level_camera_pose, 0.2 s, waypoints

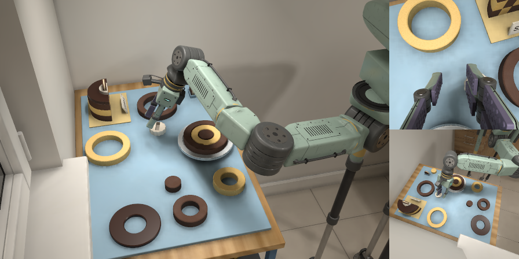R -129 837 1005, -46 89 3, 6 0 100, 34. Base. Camera 943, 0 66 75, 100 0 0
R468709501454589503506500600034 B500500500

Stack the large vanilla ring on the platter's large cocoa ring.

R453712502458591502506500600034
